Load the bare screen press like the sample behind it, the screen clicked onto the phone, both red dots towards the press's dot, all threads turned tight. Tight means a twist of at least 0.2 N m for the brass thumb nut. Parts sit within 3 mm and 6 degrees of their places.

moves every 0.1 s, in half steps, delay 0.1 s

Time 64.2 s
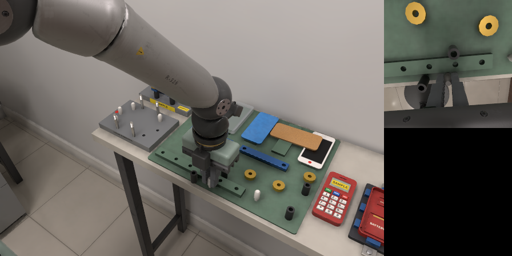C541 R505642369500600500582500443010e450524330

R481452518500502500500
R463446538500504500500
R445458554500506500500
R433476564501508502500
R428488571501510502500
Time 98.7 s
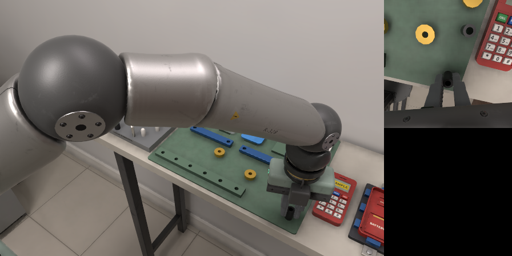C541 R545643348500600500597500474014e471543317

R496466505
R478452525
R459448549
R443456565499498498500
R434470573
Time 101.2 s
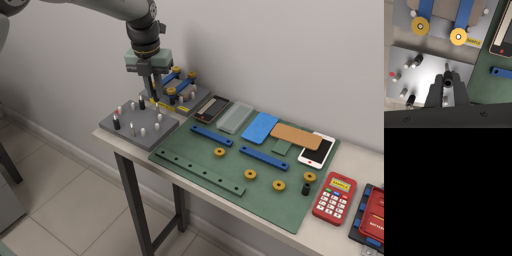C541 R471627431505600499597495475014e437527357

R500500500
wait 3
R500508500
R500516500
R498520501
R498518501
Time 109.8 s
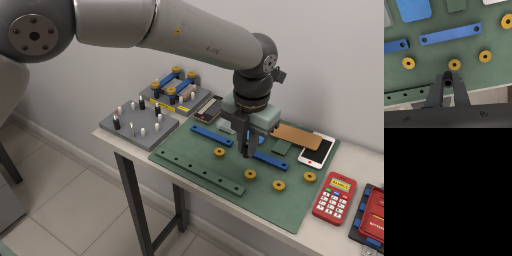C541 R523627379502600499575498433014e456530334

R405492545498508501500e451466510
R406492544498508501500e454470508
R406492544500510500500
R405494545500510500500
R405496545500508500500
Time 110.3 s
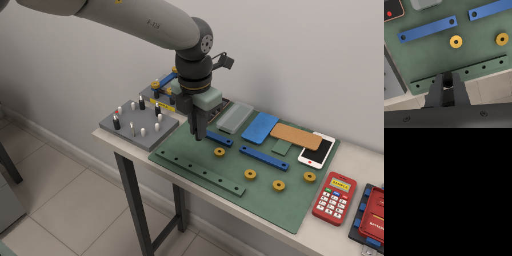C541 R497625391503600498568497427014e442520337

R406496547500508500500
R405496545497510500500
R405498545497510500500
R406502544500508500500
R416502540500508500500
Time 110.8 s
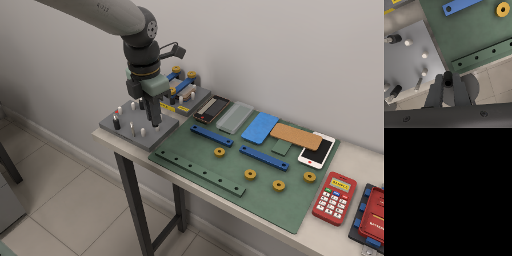C541 R470624403503600496561495421014e429515342

R427506535498508501500
R451510525
R475512510500502500500
R492508503
hold
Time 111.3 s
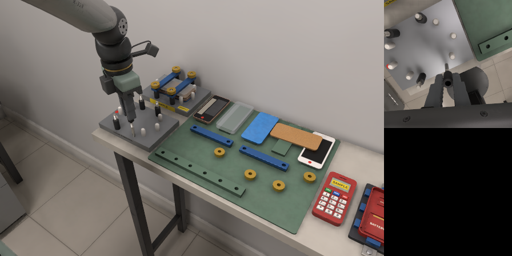C541 R456626410503600495557494418014e424515346

hold
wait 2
R500508500
R500516500
R500520500
R498518501
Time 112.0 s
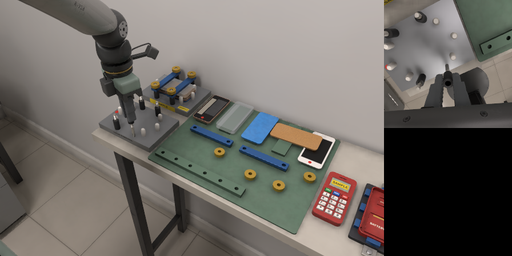C541 R456628410503600495558495418014e424515347

R498518501
R498518501
hold
hold
hold
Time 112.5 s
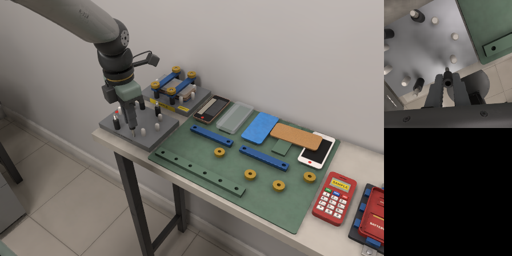C541 R456633410503600495557494418014e425517349

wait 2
R500512500504500502500
R500524500506500505500
R500530500506500505500
R500528500504500502500
R500520500503500500500
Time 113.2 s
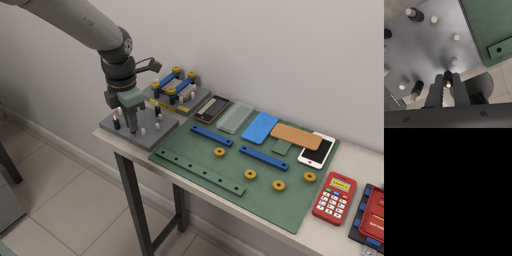C541 R457637410501600499558499418014e428518349

R500512500
hold
R500502500
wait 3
R500502500500500500510
hold
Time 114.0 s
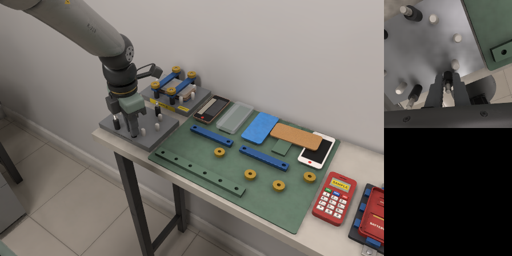C541 R457640410500600500558500418014e429519350

hold
hold
R500490500
R500474500
R503452500
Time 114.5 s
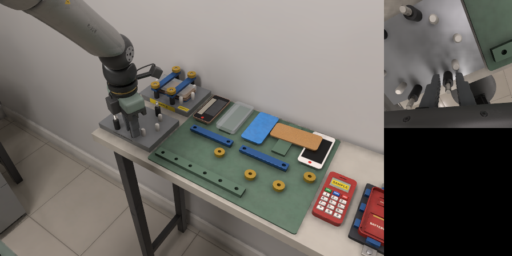C541 R457639410500600500558500418024e429518350

R506428501500502500500
R530430501502512496500
R571458504506526491500
R603484508506536488540e525512504
R612496509507540485540e532520514
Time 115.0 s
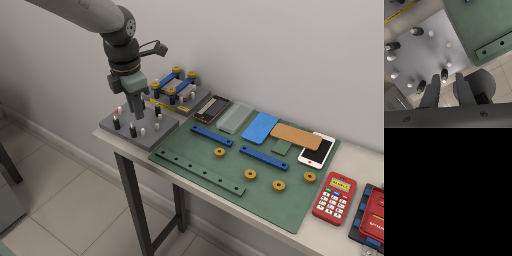C541 R464624410504600502549500413024e425514344

R612502506506540484531
R611504505505540482500
R611508505503540483500
R611508505502538482500
R611510505502538482500
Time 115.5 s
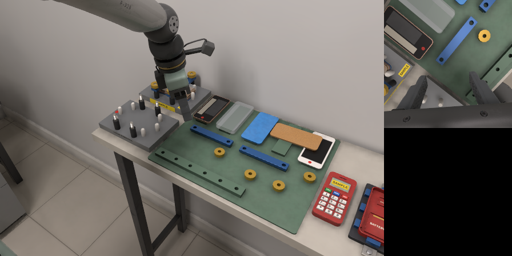C541 R495625412519598502513500401067e434521351

R608512504500540483500
R608516504497540482500
R608518504497538482500
R609522502496538483500
R606526501496538483500
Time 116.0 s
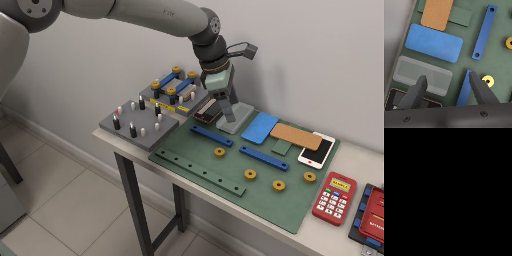C541 R525628413533594491476500403067e443537364

R598532504494536485500
R589538501492532486500
R566540500495524489500
R534534500498512494500
R514520500499504496500
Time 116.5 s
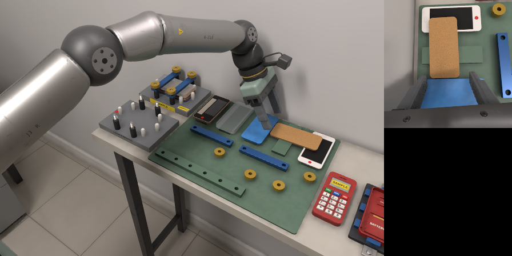C541 R550637414539588474447499415067e457567374

R504510502
R500504503500500500500
R500500500
hold
hold
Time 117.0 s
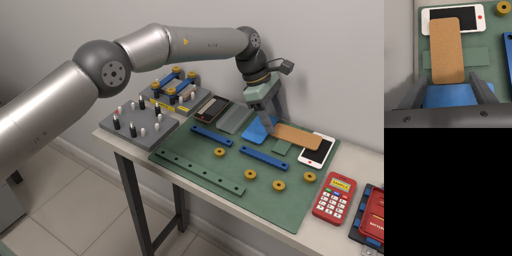C541 R552640414540588473445500417067e458571375

hold
R505512497
R508522494
R510526493
R507520495
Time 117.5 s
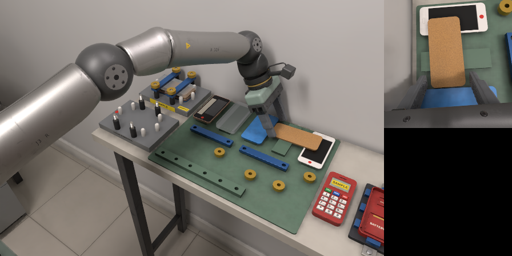C541 R553643413540588473445500417067e459573374

R505512497
hold
hold
R500500500500500500485
hold
hold
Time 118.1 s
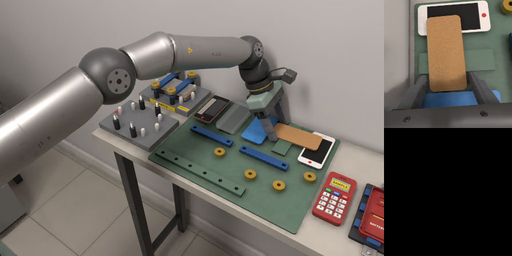C541 R554645412540588473445500417067e460574374

hold
hold
R500500500500500500492
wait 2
R500482500
R499466498500496500500
R499460488500480500500
R497466478500460500500
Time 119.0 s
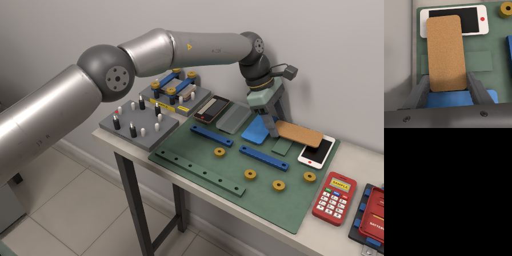C541 R554642412540588474446500416057e459572374

R492474471501446502500e483392451
R491484470501440502500e492406440
R495494472501440502500e501428436
R494496475500440503500
R495498476500440503500
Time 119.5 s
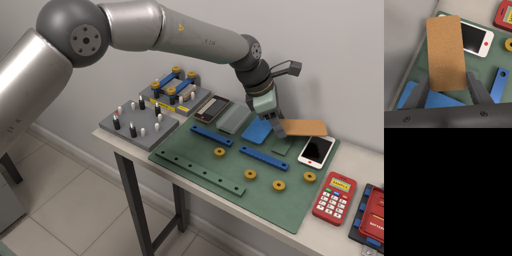C541 R552636405547588496492500400057e456547361

R497500478498438501500
R496504481498438501500
R496504481500440503500
R497506482501440502500
R500508486501440502500
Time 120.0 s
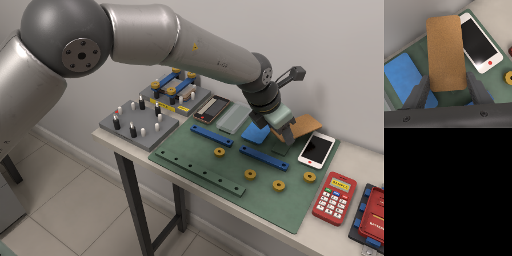C541 R551636399541589521548499412057e463540340

R501516487500444503500
R500522490498450501500
R500528493500470500500
R500528497
hold
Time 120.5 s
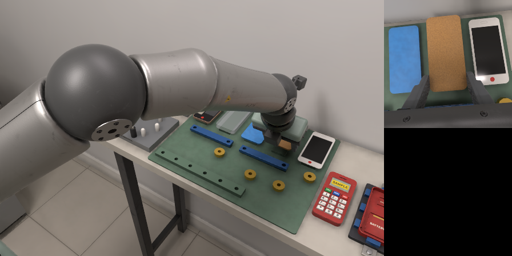C541 R551641396526589537582500443057e474548322

R500506500
hold
hold
hold
R500504500
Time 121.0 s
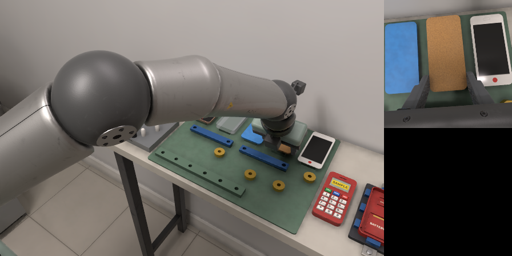C541 R551643396526589537582500443057e474549322

R500510500
R500512503
R500510503
hold
hold
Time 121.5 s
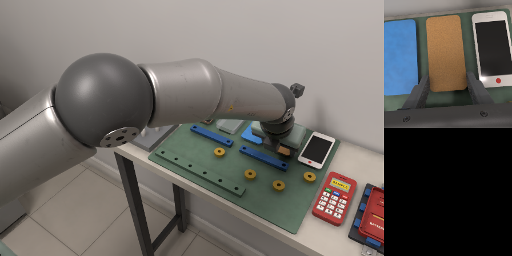C541 R551645396526589537582500443057e475550323

hold
R502500499500500500510
hold
R500500500
hold
R500498500
R500488500
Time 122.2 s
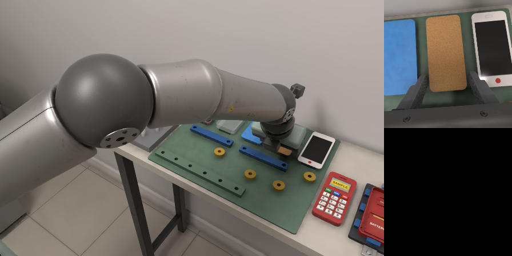C541 R551645396526589537582500443067e475550323

R498472501498500501500
R492454513492500506500
R482446530484500512500e489490540
R473464551471500521500
R465488564461500528500
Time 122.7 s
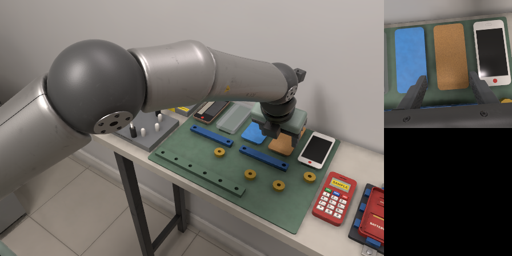C541 R549636399522592532582500443067e473548326

R462512568461500528500
R466522556466500521500
R480526534478500513500
R489522515489500508500
R497512502
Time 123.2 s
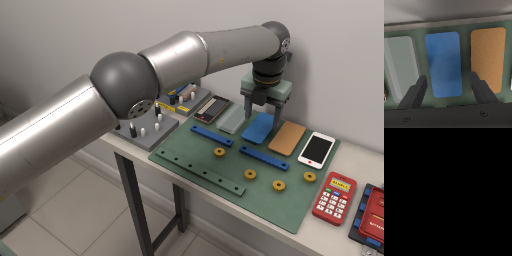C541 R541638414501600502582500443067e472567354

hold
hold
R500500500
hold
hold
R502512499
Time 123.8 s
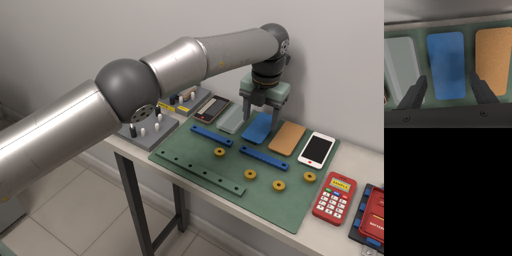C541 R540640415500600500582500443067e472570356

R502522499
R500526500
R500520500
R500512500
hold
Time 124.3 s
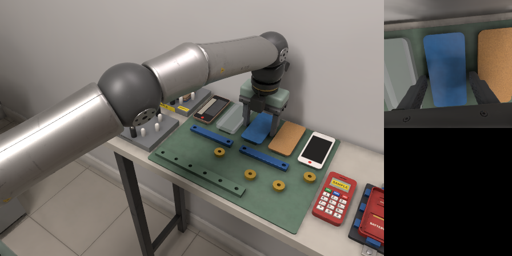C541 R541645414500600500582500443067e473572356

hold
R500500500500500500485
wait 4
R500500500500500500492
hold
hold
R498484501500498500500
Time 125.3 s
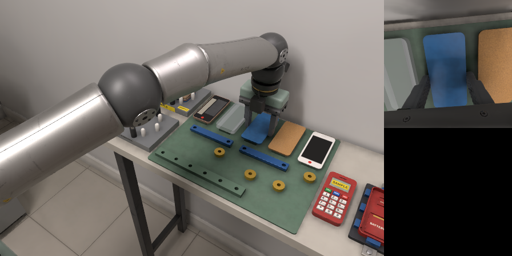C541 R541645414500600500582500443057e473572356

R491464501500494500500
R466446504500482500500
R441436507500468500500
R420442508500456500500
R406456510500448500500e470414465
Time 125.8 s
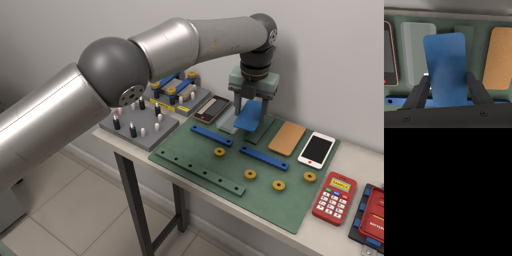C541 R531633416500600500591500459057e470560353

R399468513500444500500
R396474512498442501500
R396482512498442501500
R396486512500442503500
R395488511501442502500
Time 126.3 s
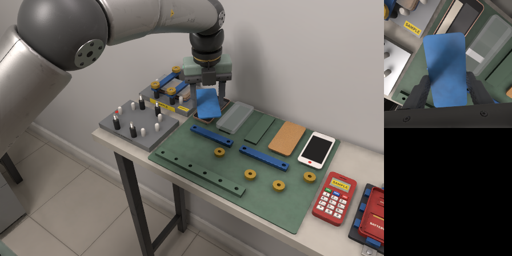C541 R503625419501600500599499512057e460540345

R396492512500442500500
R396498512500442500500e478472489
R394502513498442501500e483480493
R395508511498442501500
R400516512501444502500
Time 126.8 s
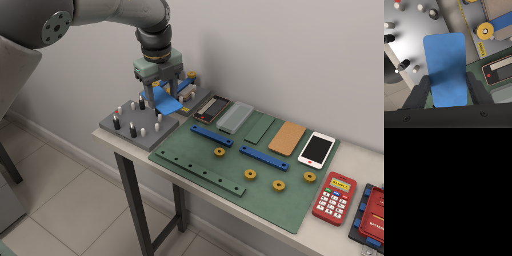C541 R474624422500600500578500563057e453530342

R425536509501458502500
R453552506500474500500
R478548503
R493530500
R500514500
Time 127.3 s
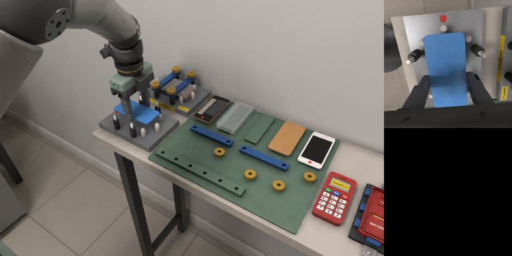C541 R459635424500600500557500582057e452531345

hold
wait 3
R502500499
R502504499
R502516499
R500526500
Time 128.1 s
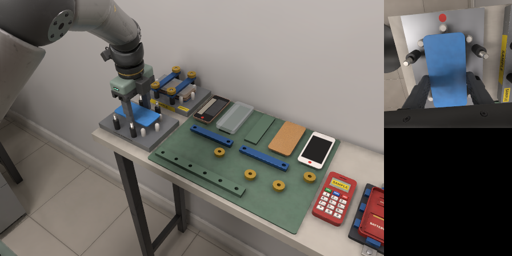C541 R460636423500600500557500582057e452531346

R500530500
R498528501500498500500
R498518501
R500506500
hold
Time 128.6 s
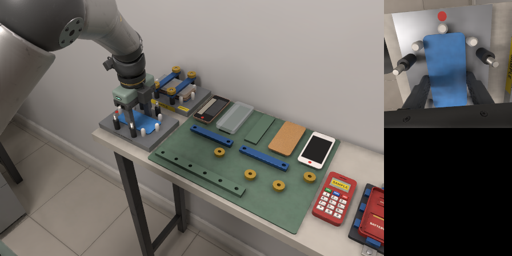C541 R459643424500600500557500582057e454534348

hold
hold
R502500499500500500510
hold
R500500500
hold
